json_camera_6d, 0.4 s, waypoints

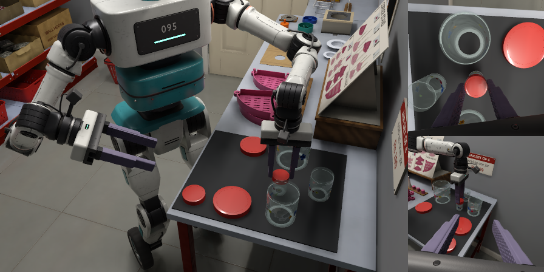R -125 41 849, 92 29 28, 5 62 -78, 71. L 221 105 1043, 4 79 62, -99 -7 15, 47. Base. Camera 814, -4 -78 -62
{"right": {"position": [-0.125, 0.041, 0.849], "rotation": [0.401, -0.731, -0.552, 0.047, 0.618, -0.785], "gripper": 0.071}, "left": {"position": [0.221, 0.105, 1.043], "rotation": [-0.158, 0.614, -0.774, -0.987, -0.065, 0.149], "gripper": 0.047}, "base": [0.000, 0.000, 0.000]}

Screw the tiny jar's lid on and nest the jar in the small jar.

{"right": {"position": [-0.096, 0.042, 0.857], "rotation": [0.393, -0.735, -0.553, 0.047, 0.616, -0.786], "gripper": 0.071}, "left": {"position": [0.221, 0.110, 1.048], "rotation": [-0.885, 0.316, -0.342, -0.464, -0.528, 0.711], "gripper": 0.038}, "base": [0.000, 0.000, 0.000]}
